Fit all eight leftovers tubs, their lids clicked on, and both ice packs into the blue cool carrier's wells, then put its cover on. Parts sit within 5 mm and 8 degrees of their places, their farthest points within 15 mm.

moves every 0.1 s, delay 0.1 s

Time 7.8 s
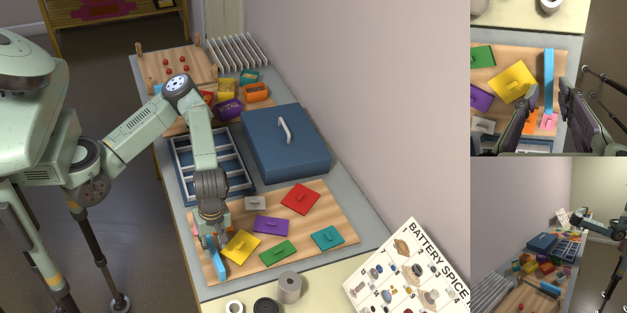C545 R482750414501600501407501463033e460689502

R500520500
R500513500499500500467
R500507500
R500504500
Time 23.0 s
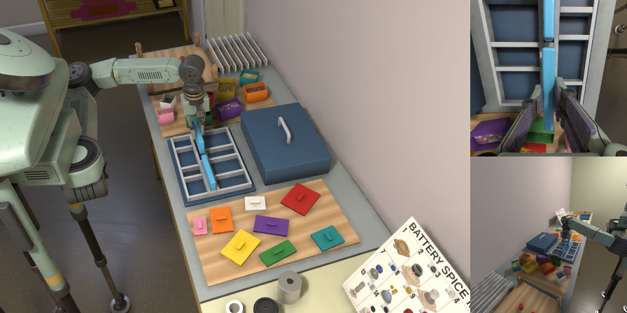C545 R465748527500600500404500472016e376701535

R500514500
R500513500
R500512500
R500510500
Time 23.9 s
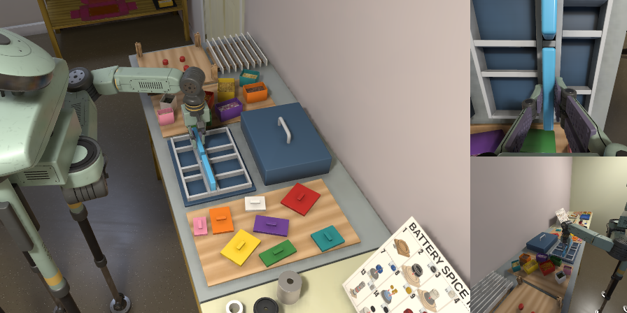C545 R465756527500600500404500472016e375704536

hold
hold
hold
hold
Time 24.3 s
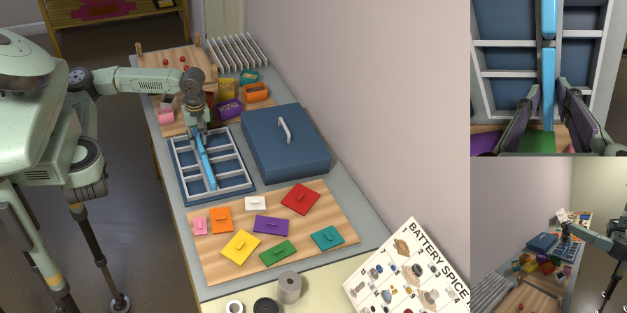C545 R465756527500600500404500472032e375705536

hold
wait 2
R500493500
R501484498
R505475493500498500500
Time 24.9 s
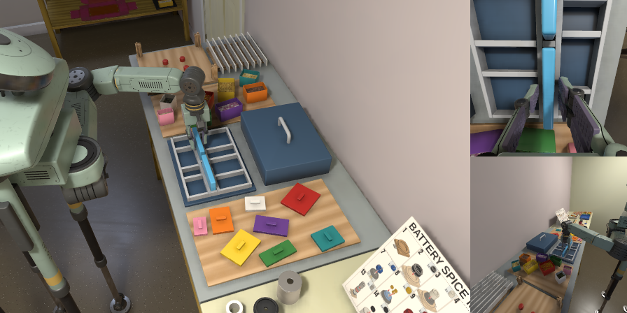C545 R465753527500600500404501472032e375703535

R511471485500495500500
R520475472500490500500
R528482461500485500500
R533492454500482500500
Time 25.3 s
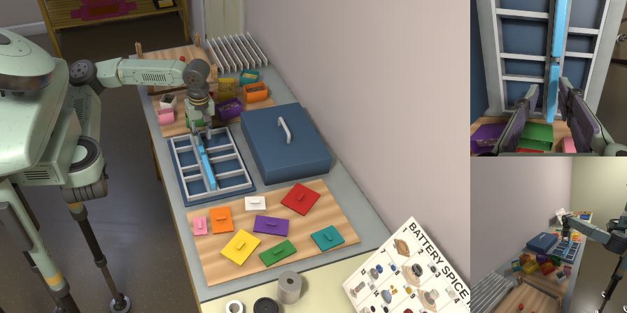C545 R472743516500600501408501460032e385695535

R534500453500480500500
R534504452500479500500
R535506451499479500500
R536506451499479500500e552499493
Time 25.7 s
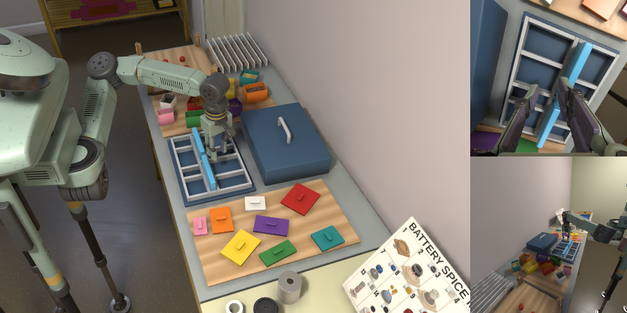C545 R486744497500600501424500435032e404688532

R535506451500480499500e553503491
R535506451500480499500
R535506451500479499500e553502483
R535506451499479499500e553509481
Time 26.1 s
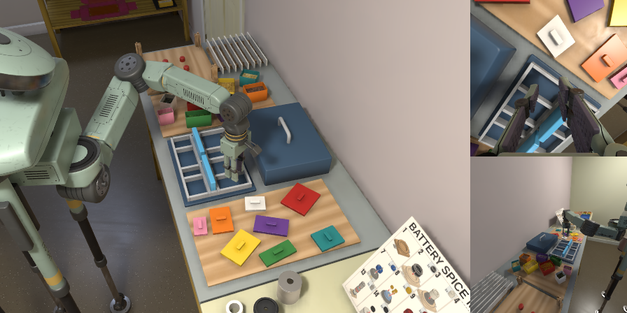C545 R501746476500600501446501416032e426688527

R535507452499479499500e551507477
R535508452500480499500
R534508453500481499500
R531508457500485499500
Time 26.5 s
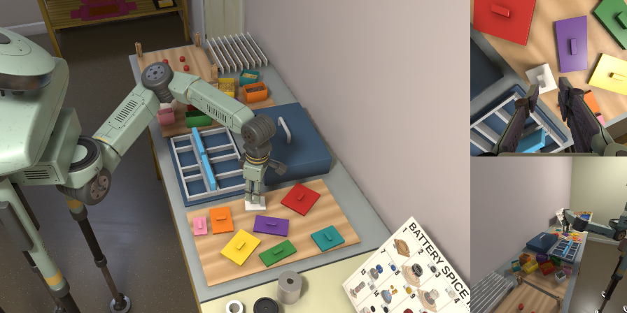C545 R515750456500600500471500404032e447690515

R526508464500490499500
R518508475500495499500
R511508485
R506505494
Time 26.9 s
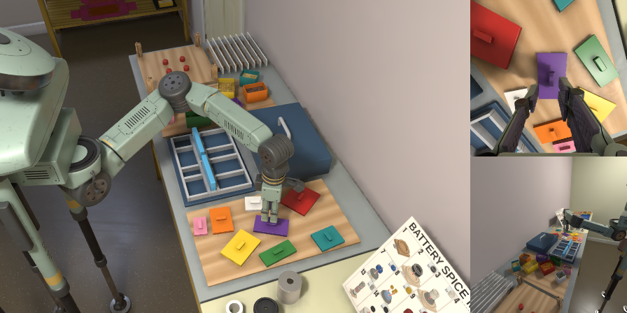C545 R523753445500600501481501402032e457691506

hold
hold
hold
R499505499
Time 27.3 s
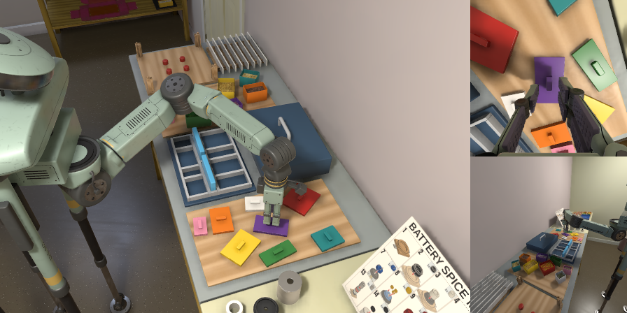C545 R523753444500600501481501402032e457691506

R499511499
R499515499
R500516500
R500513500
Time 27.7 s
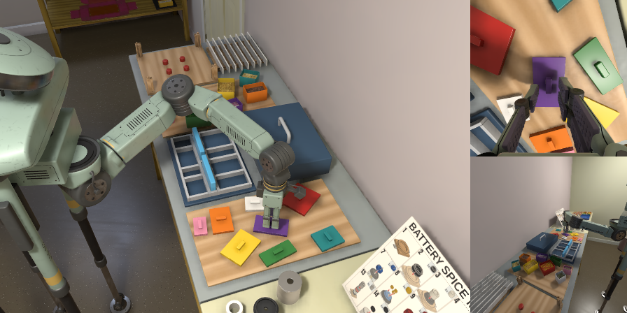C545 R523758444500600501481501402032e457692506

R500510500499500500468
R500506500
R500503500
hold
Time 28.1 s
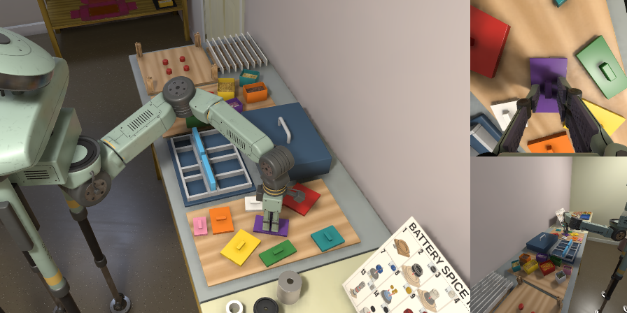C545 R523762444500600500481500402021e458695507

hold
hold
hold
hold
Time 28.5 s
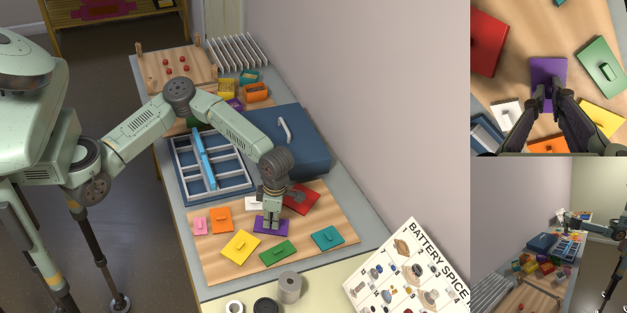C545 R523762444500600500481500402011e458695507

R500492501
R500483502
R498473507500499500500
R496467514500498500500
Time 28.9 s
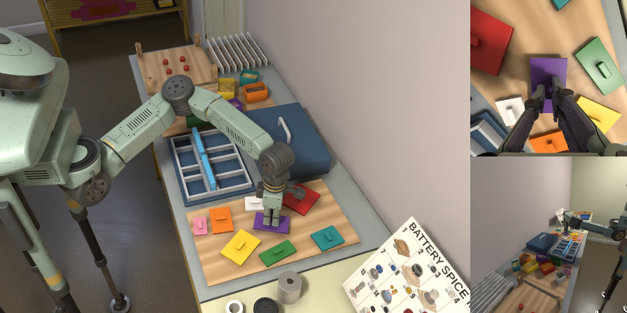C545 R523756445501600500481500402010e456692507

R492464528500496500500
R488465541500494500500e475494520
R485473551500492501500e471505527
R484480555500491501500e468506527
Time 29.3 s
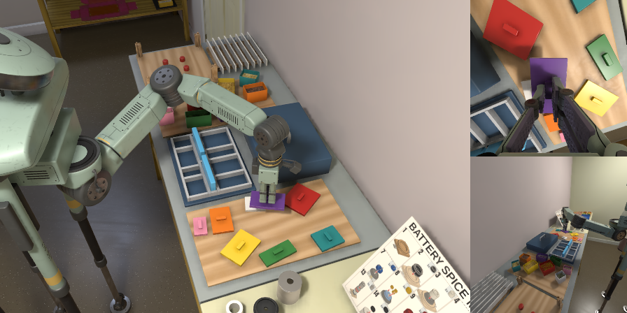C545 R518742460501600499489500401010e446689515

R484487557500490501500
R484490557501490500500
R483494558501490500500
R483496558501491500500
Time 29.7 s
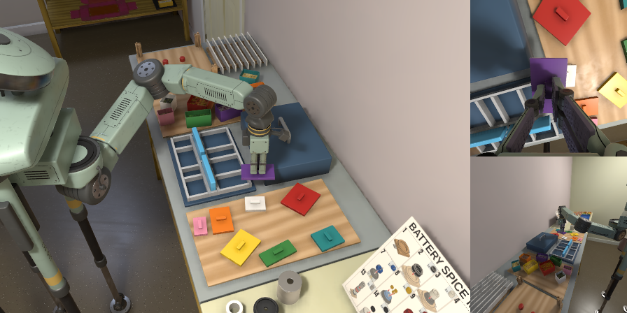C545 R512737484501600500503500400010e431689525

R484499557500491501500
R484499559500490501500
R483500557500490500500
R483500559501490500500
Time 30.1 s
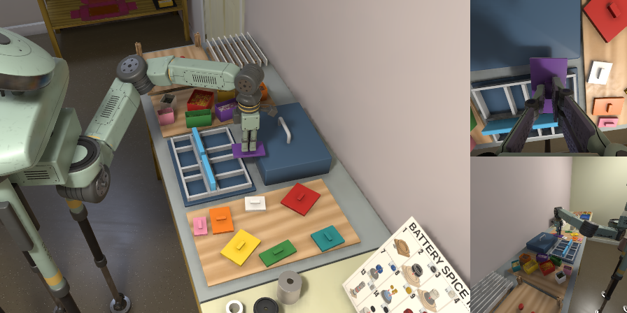C545 R505737508501600499516499401010e418690530

R484500557501491500500
R484501557500491500500e478498504
R483501558500491500500
R483500559500490500500
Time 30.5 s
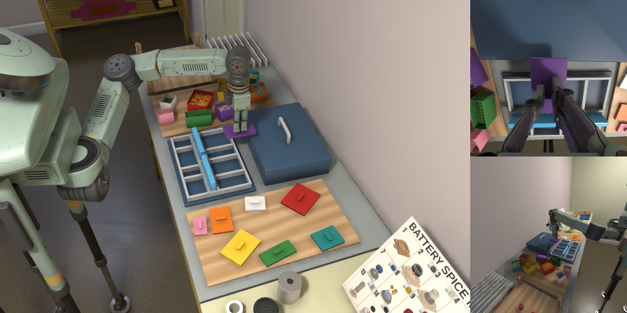C545 R499737531501600499529499404010e409691532

R483500558501490500500
R484502559501491500500
R484504558501492500500
R484505556501492500500
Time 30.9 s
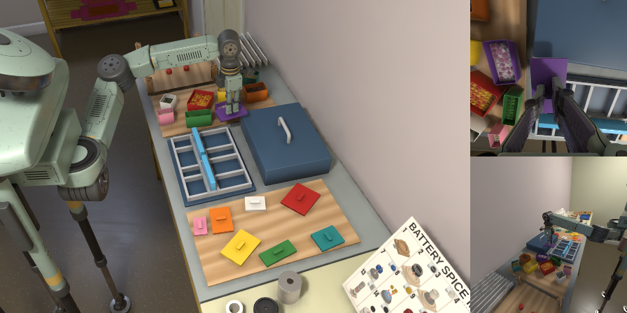C545 R492738555501600499541499409010e405693534

R485507550501494500500
R488508541501497500500
R493510528
R497510516
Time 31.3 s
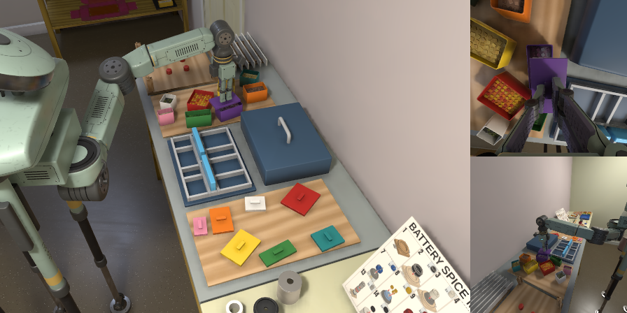C545 R487741573501600499546499411010e406695535

R499507506
R500502501500499500500
hold
R500500500500500500500
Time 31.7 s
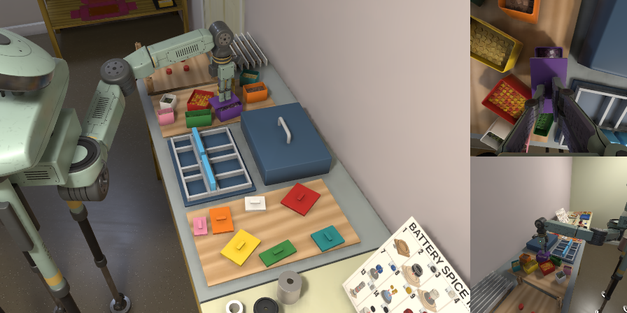C545 R486743574501600500547500412010e406696535

hold
R501500500
R506502502
R511505505
R512509506
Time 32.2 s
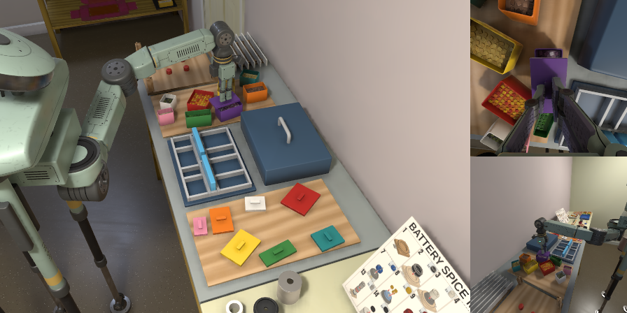C545 R489744575501600500547499412010e409697534

R509512505
R505512503
R502510501
R500509500
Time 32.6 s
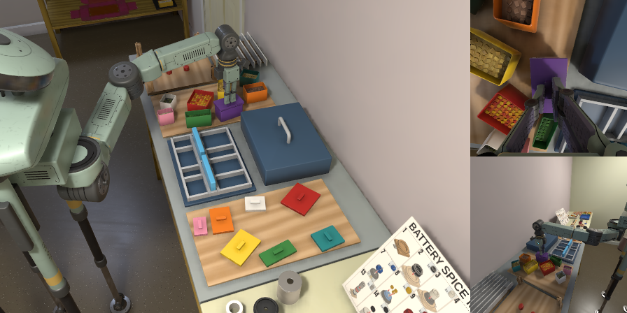C545 R491748577501600500547500411010e412699535

R499509500
R500510500
R501512500
R501518500
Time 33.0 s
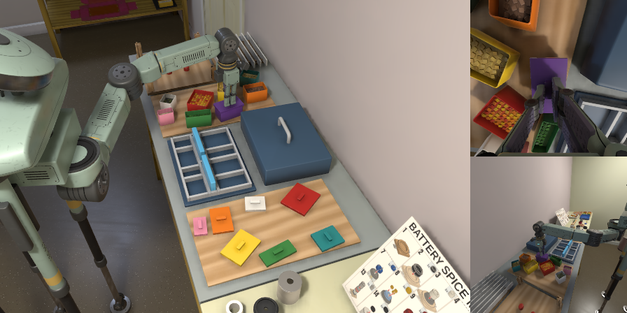C545 R491750577501600500547500412010e411700535

R500522500
hold
R500523500
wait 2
R500516500
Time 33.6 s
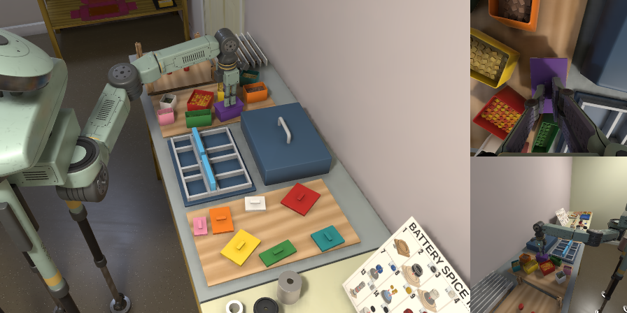C545 R491750577501600501547500412010e411701535

R500507500
R500493500
R500477499
R501457494
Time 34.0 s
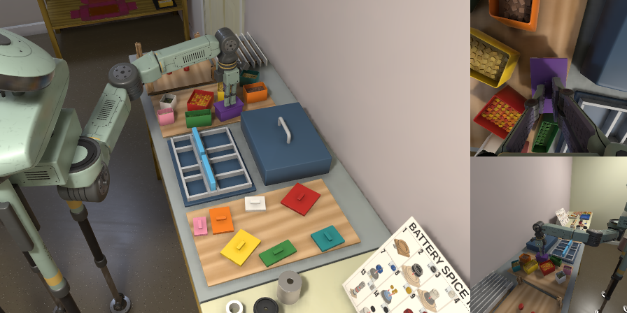C545 R491747577501600500547500412010e412699534

R501449488500501500500
R501456480500502500500
R501468471500503500500
R501480460500504500500
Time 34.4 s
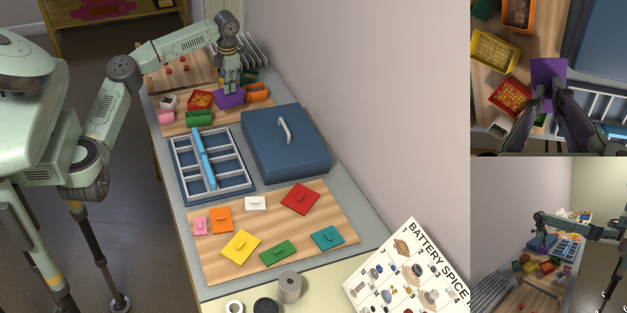C545 R491729569501600500544500410010e411690532

R501489452500504501500
R502498446500504501500
R503502443499504500500
R502504442499504500500
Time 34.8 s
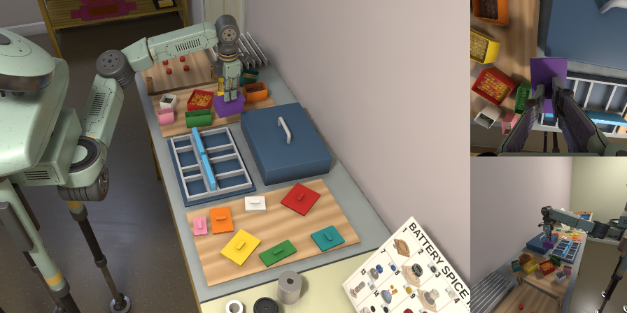C545 R492727548501600501539501408010e405686531

R502503441499504500500
R502503442499504500500
R503503442499504500500
R503504442499504500500
